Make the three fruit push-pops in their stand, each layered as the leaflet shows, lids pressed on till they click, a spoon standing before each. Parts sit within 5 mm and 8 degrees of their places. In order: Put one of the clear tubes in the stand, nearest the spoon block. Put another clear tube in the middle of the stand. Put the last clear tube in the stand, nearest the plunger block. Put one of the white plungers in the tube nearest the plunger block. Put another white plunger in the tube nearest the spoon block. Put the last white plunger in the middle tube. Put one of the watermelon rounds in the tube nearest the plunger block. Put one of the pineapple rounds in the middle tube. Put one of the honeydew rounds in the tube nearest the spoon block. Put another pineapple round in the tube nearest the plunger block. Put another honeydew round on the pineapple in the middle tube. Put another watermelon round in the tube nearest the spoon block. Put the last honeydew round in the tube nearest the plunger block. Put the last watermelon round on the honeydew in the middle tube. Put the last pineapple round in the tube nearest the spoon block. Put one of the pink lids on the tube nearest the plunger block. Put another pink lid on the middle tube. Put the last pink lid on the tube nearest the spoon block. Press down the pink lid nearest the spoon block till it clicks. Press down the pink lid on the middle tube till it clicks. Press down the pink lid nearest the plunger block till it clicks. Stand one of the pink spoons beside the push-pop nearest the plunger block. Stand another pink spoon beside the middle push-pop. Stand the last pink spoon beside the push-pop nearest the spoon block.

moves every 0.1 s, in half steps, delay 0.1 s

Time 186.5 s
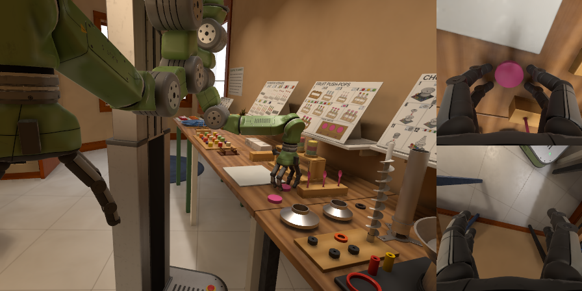C515 R448546318500600500583500555126t518426647i518574647m482574647r482426647e465509389 L574601491499600500587500549055t518536646i518465647m482464646r482536647e500536511

L499502502
Lr500502500
Lt500497500i500503500m500503500r500497500
Lt500492500i500508500m500508500r500491500
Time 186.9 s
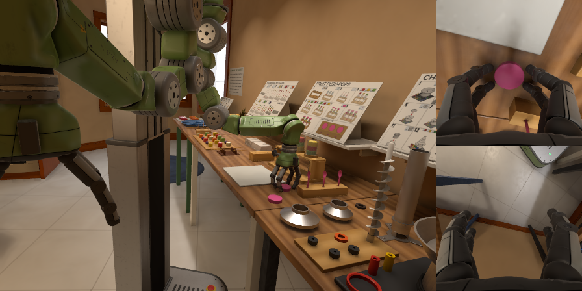C515 R448546318500600500583500555126t518426647i518574647m482574647r482426647e465509389 L574602491500600500587500549054t518536647i518465647m482465647r482534647e500536511

Lt500488500i500512500m500512500r500488500
Lt500488500i500512500m500512500r500488500
Lt500497499i500505499m500505499r500495499
Lt500489496i500518494m500517494r500483494
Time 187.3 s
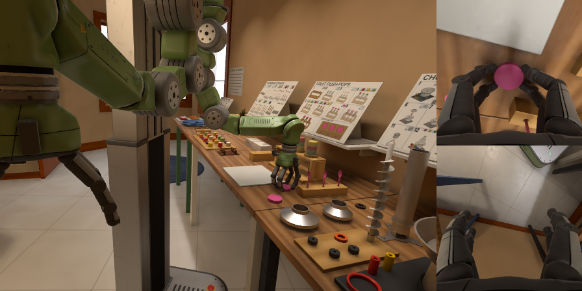C515 R448546318500600500583500555126t518426647i518574647m482574647r482426647e465509389 L574601491500600500587500549039t518527647i518472647m482472647r482527647e500536511

Lt500481492i500530488m500529488r500471488
Lt500478491i500533486m500531487r500468486
Li500532487r500469487
hold
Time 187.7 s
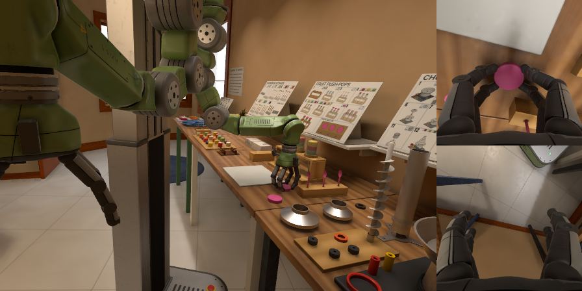C515 R448546318500600500583500555126t518426647i518574647m482574647r482426647e465509389 L574602491500600500587500549036t519526646i518473646m482474646r482525646e500536511

hold
L500474503t499480493
L505444504
L516418506500496497500
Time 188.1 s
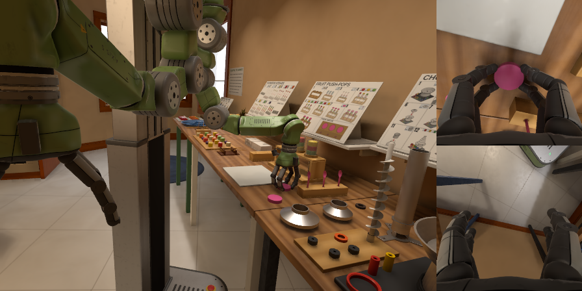C515 R448546318500600500583500555126t518426647i518574647m482574647r482426647e465509389 L574600491500600500587500549036t519525646i518474646m482474646r482525646e500536511

L525404511501490496500
L537400519502486494500
L549406527501484493500
L556412536501482493500
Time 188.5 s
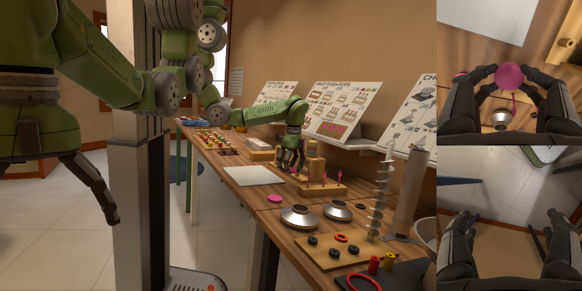C515 R448546318500600500583500555126t518426647i518574647m482574647r482426647e465509389 L579580493504600501584497554036t519525646i518474646m482475646r482525646e504532511

L562418544501480493500
L563426553502478491500
L561432561501478490500
L557436569501478490500
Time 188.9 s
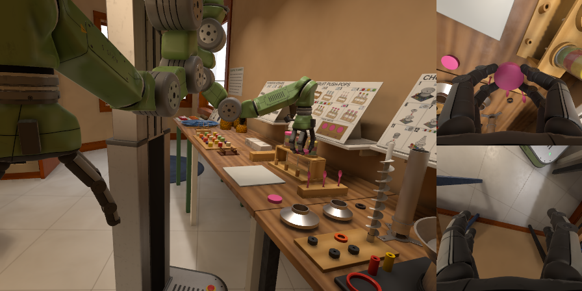C515 R448546318500600500583500555126t518426647i518574647m482574647r482426647e465509389 L593563502509600502575491566036t519525646i518474646m482475646r482525646e515526511

L553440573499476489500
L548444579499478489500
L541450589501478487500
L526462597501480490500
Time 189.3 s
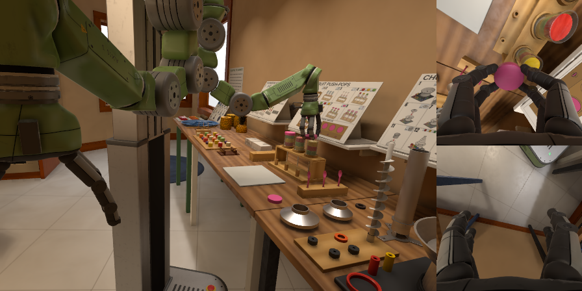C515 R448546318500600500583500555126t518426647i518574647m482574647r482426647e465509389 L605550518516599504562487578036t519525646i518474646m482475646r482525646e525520515

L509476601501482490500
L485500593499484492500
L464522577499486492500
L465532549500488494500
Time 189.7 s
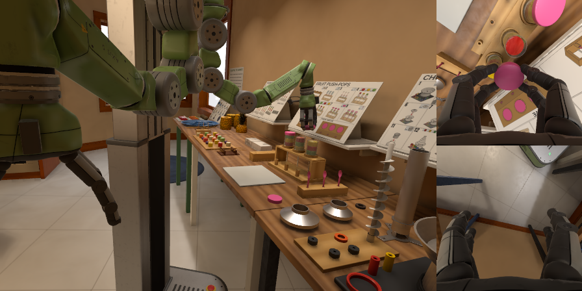C515 R449546318500600500583500555126t518426647i518574647m482574647r482426647e465509389 L608545539522597506549484586036t519525646i518474646m482475646r482525646e527520521

L475530523501492496500
L488524508500496497500i501531487m501529489r501470488
L495516503i501531487m501529489r501470488
Li501531487m501529488r501470487
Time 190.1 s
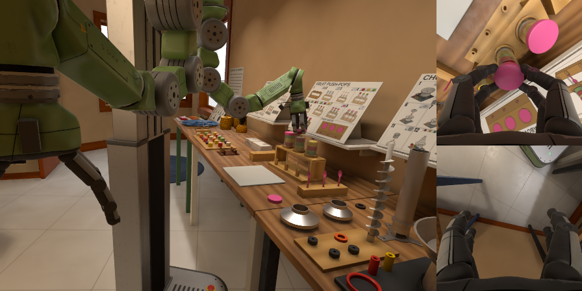C515 R448546318500600500583500555126t518426647i518574647m482574647r482426647e465509389 L602551546526596507543482589036t519525646i518474646m482475646r482525646e520525522

L497502500i501531487m501529488r501470487
Li501531487m501529488r501470487
Li501531488m501529489r501470488
Li501531488m502529489r501470488
Li502531487m502529488r502470487
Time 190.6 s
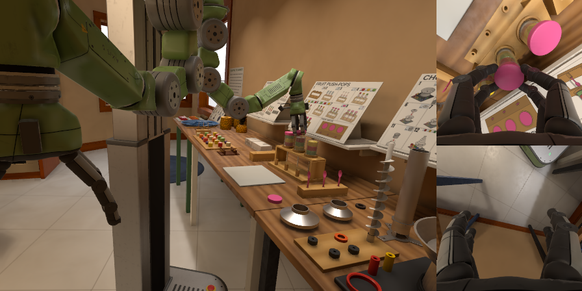C515 R448546318500600500583500555126t518426647i518574647m482574647r482426647e465509389 L602552545526596507543482589036t519525646i518474646m482475646r482525646e519525522

L499500502501498498500i502531487m502529488r502470487
L499508502508498497500i502531488m502529489r502470488
L498516499515496495500i502531488m502529489r502470488
L498514499t499480492i502531487m502529488r502470487
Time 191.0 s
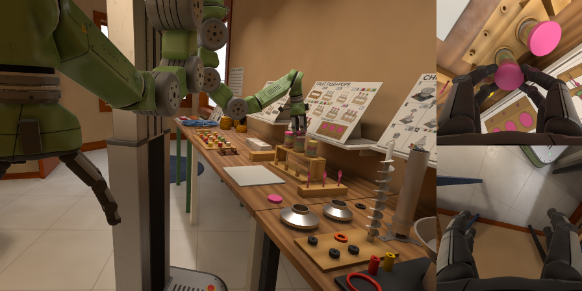C515 R449546318500600500583500555126t518426647i518574647m482574647r482426647e465509389 L602554546527596511542478588036t519525646i518474646m482475646r482525646e519526522

L497510500504500498500i502531487m502529488r502470487
L500506503501500498500i502531488m502529489r502470488
L505502504i502531488m502529489r502470488
L507500504i502531488m502529489r502470488
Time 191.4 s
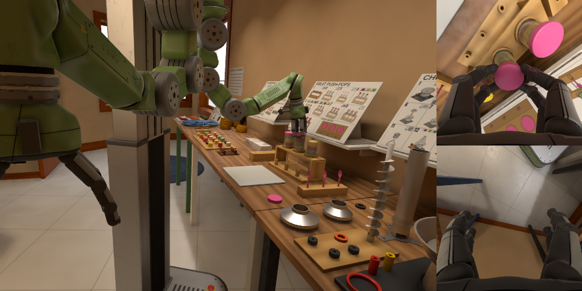C515 R448546318500600500583500555126t518426647i518574647m482574647r482426647e465509389 L603556546528595515540474588036t519525646i518474646m482475646r482525646e517528520

L506500502499500502500i502531488m502529489r502470488
L506502502495500514500i502531488m502529489r502470488
L506504505492500527500i502531488m502529489r502470488
L506506505491500532500i502531488m502529489r502470488
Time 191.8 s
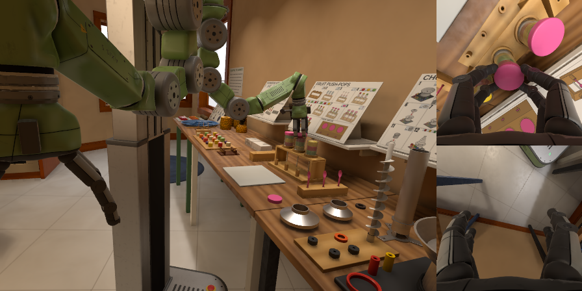C515 R448546318500600500583500555126t518426647i518574647m482574647r482426647e465509389 L604556546521597513542479588036t519525646i518474646m482475646r482525646e520526521

L506506502491500532500i502531487m502529489r502470488
L502504501493500520500i502531487m502529489r502470488
Li502531488m502529489r502470488
L494500500500500500500i502531488m502529489r502470488
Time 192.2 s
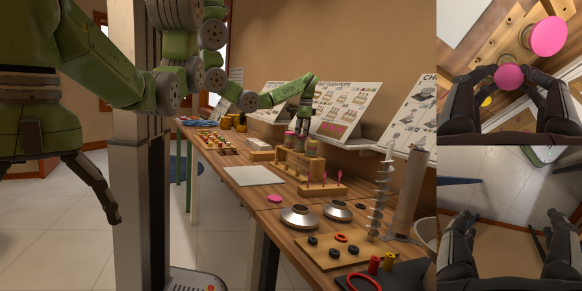C515 R449546318500600500583500555126t518426647i518574647m482574647r482426647e465509389 L605558546503600507545493589036t519525646i518474646m482475646r482525646e531518524

Li502531488m502529489r502470488
Li502531488m502529489r502470488
Li503531488m503529489r503470488
Li503531488m503529489r503470488
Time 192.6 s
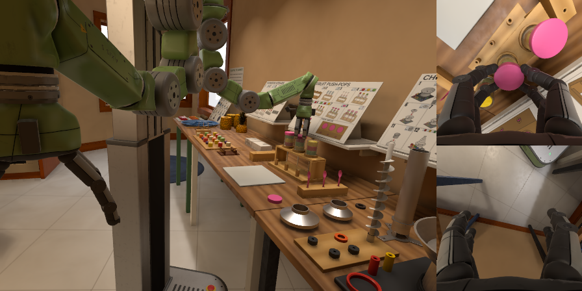C515 R448546318500600500583500555126t518426647i518574647m482574647r482426647e465509389 L604558546503600507545492589036t519525646i518474646m482475646r482525646e531519524

L499502502i503531488m503529489r503470488
Lt499485495i502524492m502522493r502477492
L499502502t500495498i501509498m501508498r501492498
Lt500501500i500499500m500499500r500501500
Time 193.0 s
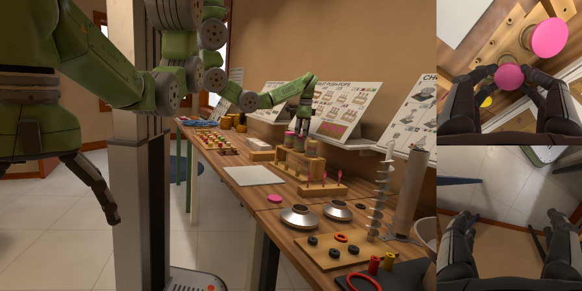C515 R448546318500600500583500555126t518426647i518574647m482574647r482426647e465509389 L604558546503600507545492589037t519526646i518474646m482475646r482526646e531519524

Lt500501500i500499500
Lt500501500i500499500m500498500r500501500
Lt500501500i500498500m500498500r500501500
Lt500505500i500495500m500494500r500506500
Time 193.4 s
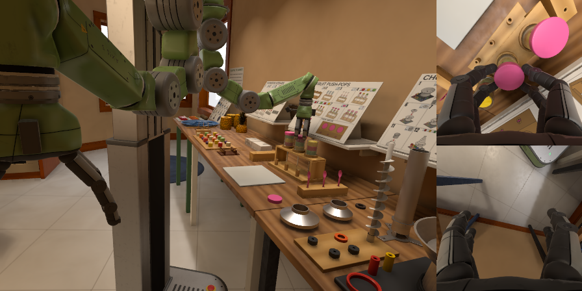C515 R448546318500600500583500555126t518426647i518574647m482574647r482426647e465509389 L604558546503600507545492589041t519528646i518471646m482472646r482528646e531519524

Lt499508500i500493500m500493500r500509500
Lr500507500
Lt499503501m500497501
Lt500500501i500499501
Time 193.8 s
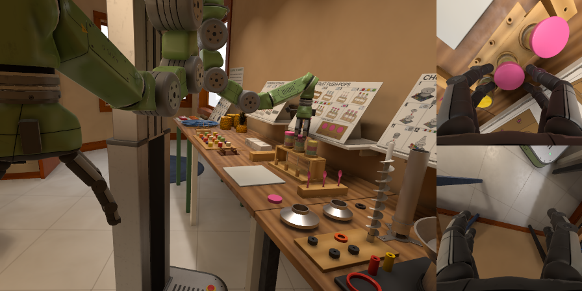C515 R448546318500600500583500555126t518426647i518574647m482574647r482426647e465509389 L604558546503600507545492589056t518536646i518464646m482465646r482536646e531519524

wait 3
L497476497t500503500i500498500m500497500r500502501
L496452489
L497444460t500502500r500502500
L495450429499500502500
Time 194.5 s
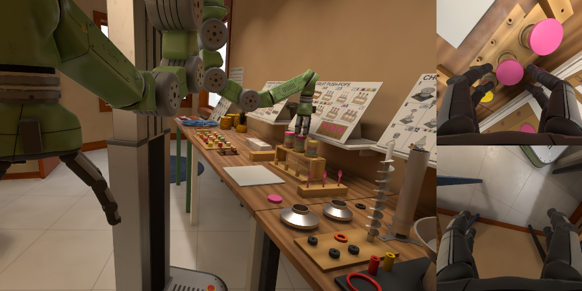C515 R449546318500600500583500555126t518426647i518574647m482574647r482426647e465509389 L604553545503600507545492589059t519538647i518463647m482463647r482538647e531516524

L487466409
L479484399499500502500
L472498398496500502500
L467506402
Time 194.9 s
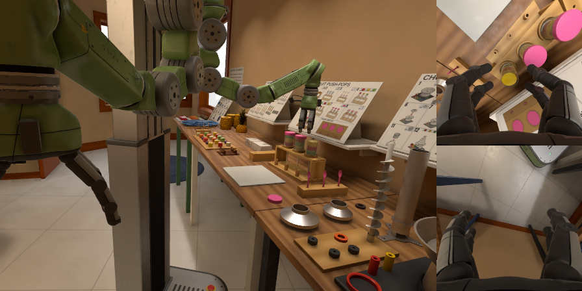C515 R448546318500600500583500555126t518426647i518574647m482574647r482426647e465509389 L602546526503600507545492589060t519538647i518462647m482462647r482538647e529513517

L460514406496500502500
L454520409
L450524411496498502500
L448530414
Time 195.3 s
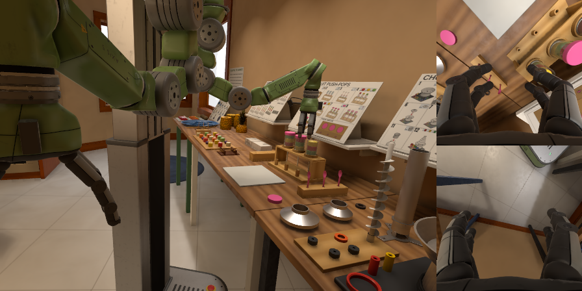C515 R448546318500600500583500555126t518426647i518574647m482574647r482426647e465509389 L594548505503600506544494589060t519538647i518462647m482462647r482538647e521515510

L444534419496500502500
L441538424496500502500
L440544429496500502500
L437550432496500502500
